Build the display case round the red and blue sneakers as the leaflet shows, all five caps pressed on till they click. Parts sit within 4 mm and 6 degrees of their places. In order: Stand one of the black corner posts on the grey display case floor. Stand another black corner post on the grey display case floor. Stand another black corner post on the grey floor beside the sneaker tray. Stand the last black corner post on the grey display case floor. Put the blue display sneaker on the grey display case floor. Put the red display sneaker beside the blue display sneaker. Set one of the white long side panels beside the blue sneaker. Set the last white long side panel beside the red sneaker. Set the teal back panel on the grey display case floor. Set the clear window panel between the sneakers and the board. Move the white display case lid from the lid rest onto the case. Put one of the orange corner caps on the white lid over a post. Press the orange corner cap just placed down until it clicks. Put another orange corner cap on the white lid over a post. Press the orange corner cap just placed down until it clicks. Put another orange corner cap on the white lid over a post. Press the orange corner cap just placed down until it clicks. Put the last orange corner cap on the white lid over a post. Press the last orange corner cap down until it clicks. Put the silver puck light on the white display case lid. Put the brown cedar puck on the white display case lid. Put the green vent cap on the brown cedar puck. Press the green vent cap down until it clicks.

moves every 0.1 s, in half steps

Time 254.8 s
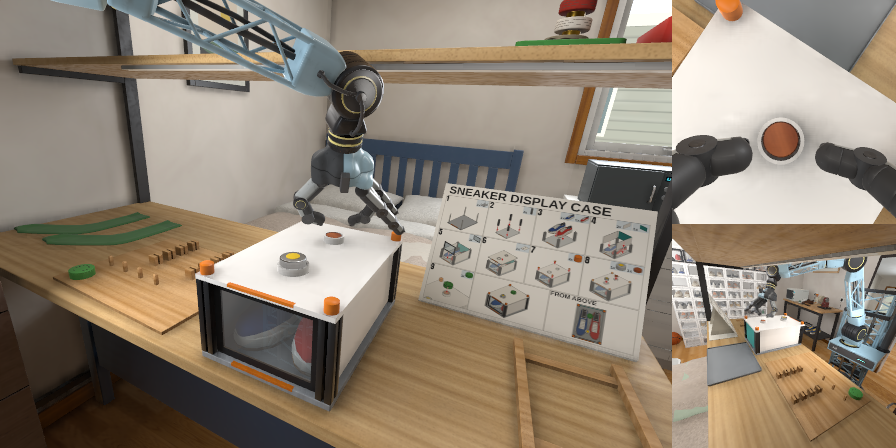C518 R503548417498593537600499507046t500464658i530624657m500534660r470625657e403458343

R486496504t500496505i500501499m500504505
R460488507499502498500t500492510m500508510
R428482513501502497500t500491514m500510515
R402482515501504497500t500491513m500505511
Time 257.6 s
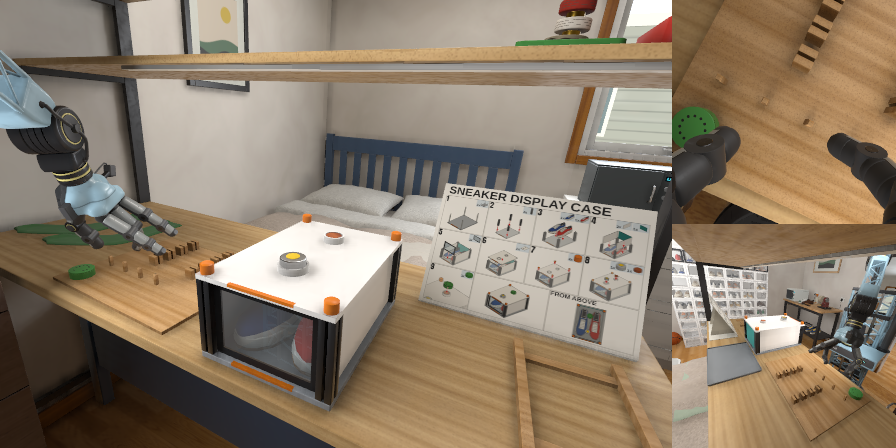C518 R377572437507592539599496491072t500452676i530625657m500547678r470625657e371447312

R428528508501506502500
R428530508501506502500
R430530507501508502500
R430528507503508501500
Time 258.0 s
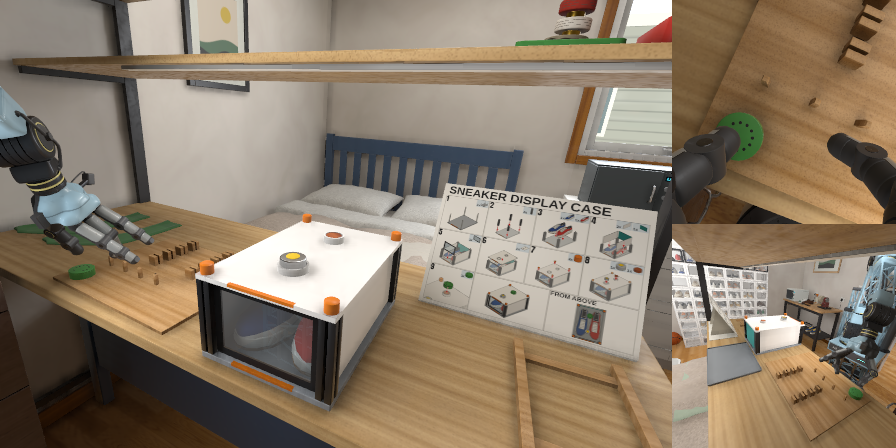C518 R360579439509591539599497485072t500452676i530625657m500547678r470625657e369448318

R434528507501508502500
R443524506501506502500e491504531
R463516504501506502500
R485506502
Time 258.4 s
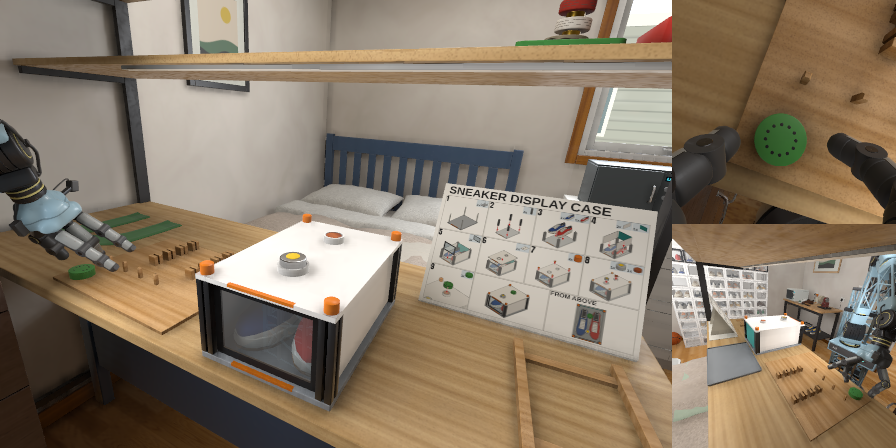C518 R351583440510591540598498480072t500452676i530625657m500547678r470625657e366449324

hold
R500500500
hold
R500502500
R503520501
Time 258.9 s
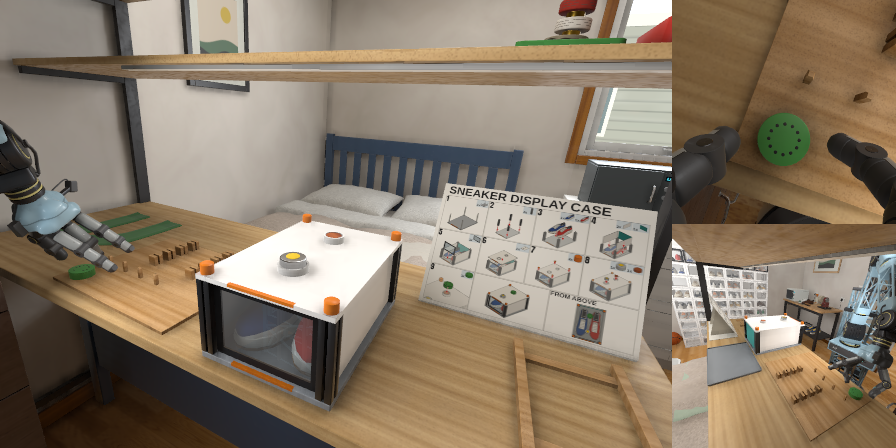C518 R350583440510591540598498480072t500452676i530625657m500547678r470625657e366449324

R504538502
R503540501
R502530499
R501516497
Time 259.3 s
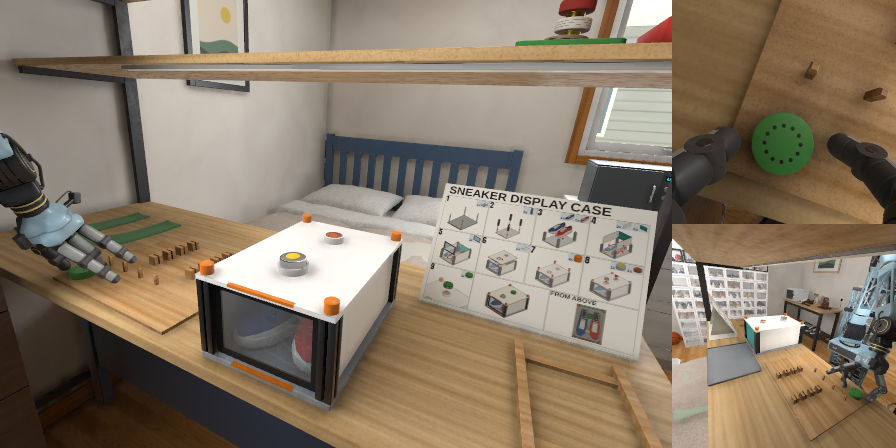C518 R351591440510591540598498480072t500452676i530625657m500547678r470625657e365450329

hold
hold
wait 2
Rt500512500m500488501
hold
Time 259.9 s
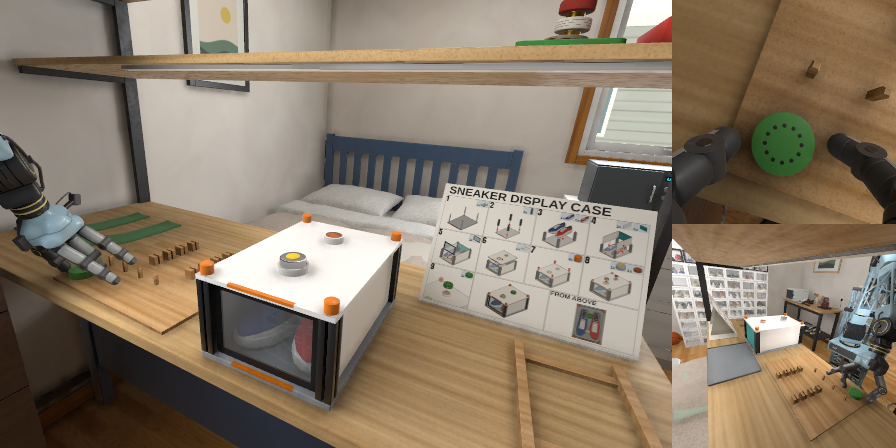C518 R351591440510591540598498480071t500452676i530625657m500547678r470625657e365450330

Rm500488500
Rt500514499m500487499
Rt500519497
Rt500522496
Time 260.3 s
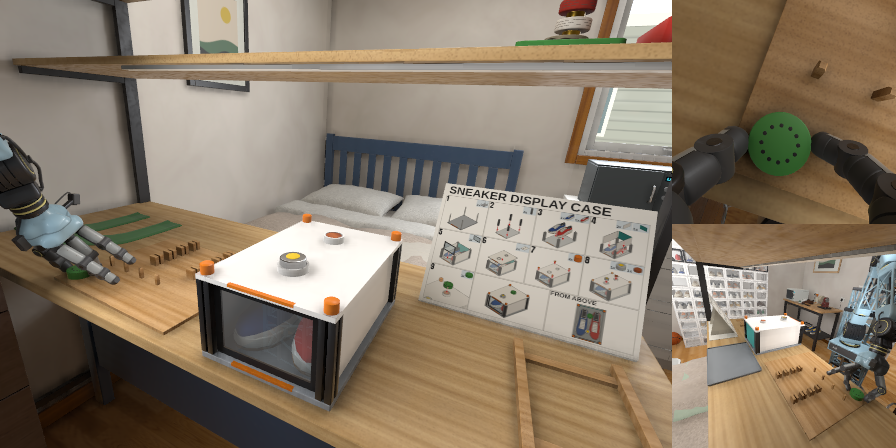C518 R350591440510591540598498480048t500460677i530625657m500532678r470625657e365450330

Rt500524495m500491499
Rt500524494m500486498
Rt500523493m500485497
Rt500521492m500483496
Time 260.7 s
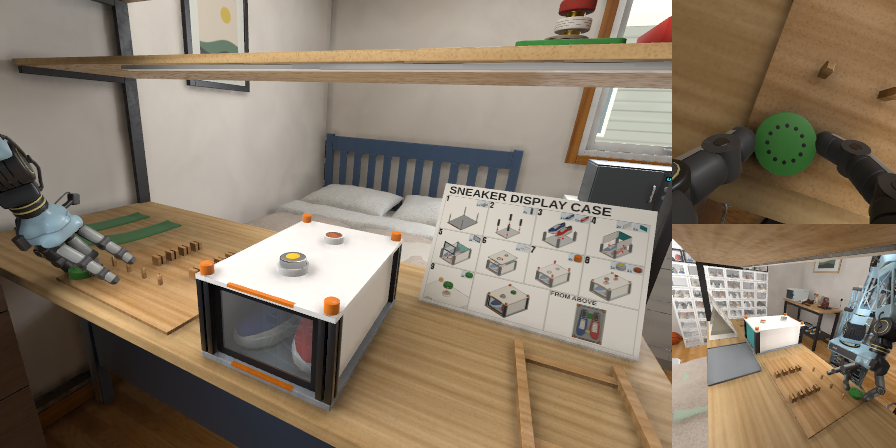C518 R350591440510591540598498480046t500465677i530625657m500535680r470625657e365450330

Rt500519492
Rt500516492
Rt500512494
R504490500t500507496
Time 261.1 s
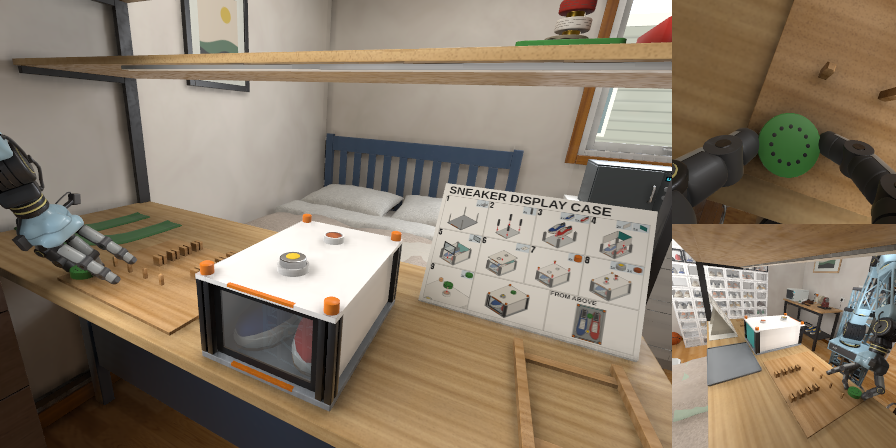C518 R351591440510591540598498480046t500468673i530625657m500538680r470625657e365450330

R507468500t500502499
R527448498t500499502
R559444493500504500500t500497504
R589448489500508500500t500499505
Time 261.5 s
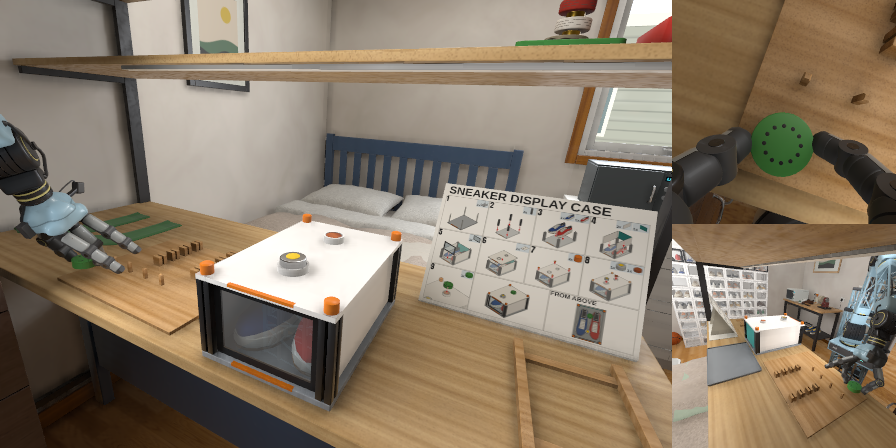C518 R356582440510591540598498479047t500461676i530625657m500531679r470625657e368448323

R601456486498510501500
R606460486497508499500
R607460485499508498500
R607460485499508498500
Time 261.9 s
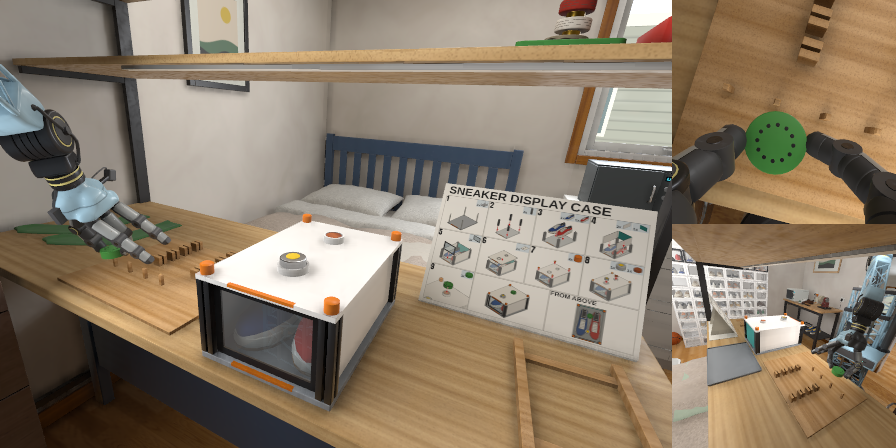C518 R378574437513591539596498474047t500457680i530625657m500527678r470625657e371447313

R606460486500508500500
R607462487499506498500
R608460486501506497500
R606458486
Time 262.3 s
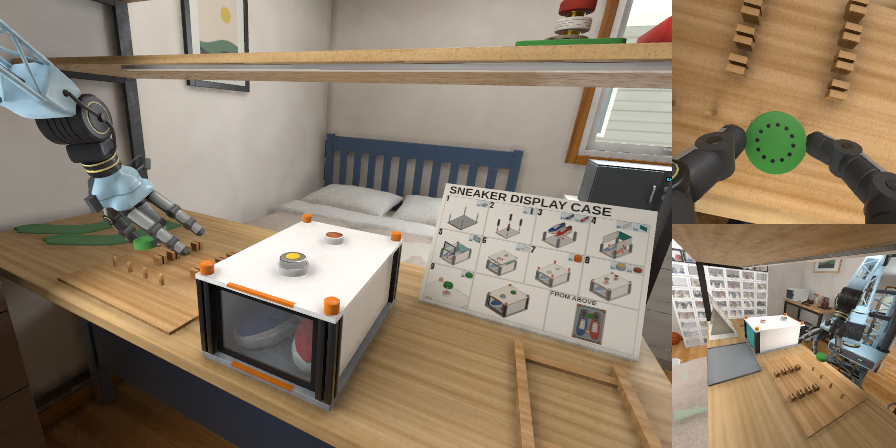C518 R399566433515591538595497469047t500457680i530625657m500527678r470625657e373447307

R606458486500504500500
R606458486
R607456487499502498500
R604456487501500497500
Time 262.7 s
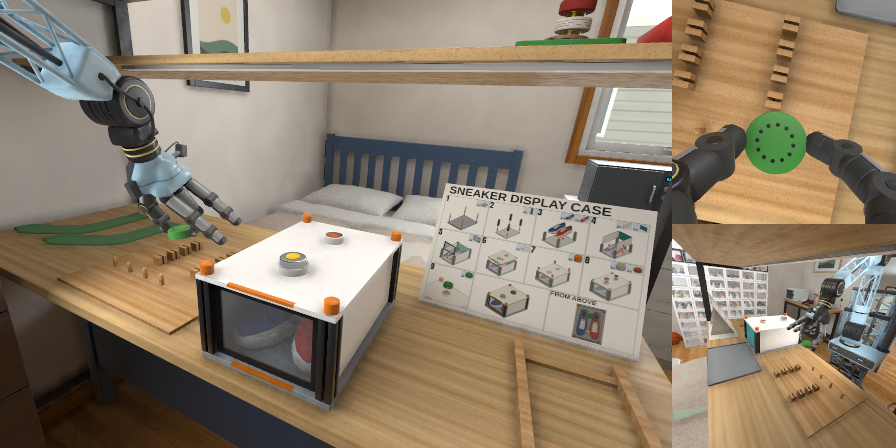C518 R421557430515591538595498468047t500457680i530625657m500527678r470625657e374446305

R605456488
R607458487502498499500
R607460487502496499500
R607462485501496497500
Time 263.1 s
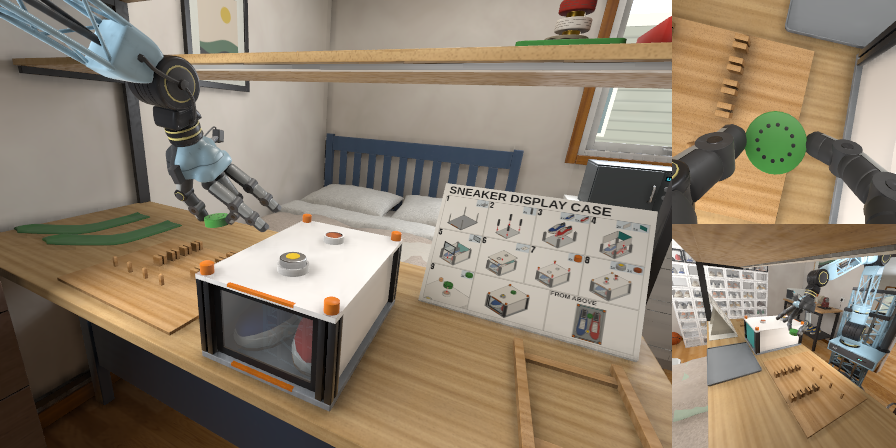C518 R442548427515591539595497470047t500457680i530625657m500527678r470625657e376447306

R608466486499496498500
R610472485500494500500
R615478485500494500500
R614484483502494499500
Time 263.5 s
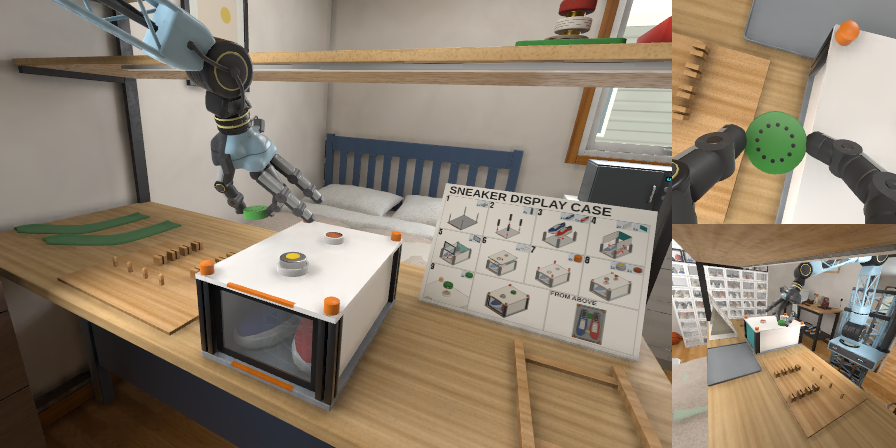C518 R465542423513591539596497474047t500457680i530625657m500527678r470625657e381447314

R615490485500494500500
R615496485500494500500
R615502485500494500500
R605512484500496500500
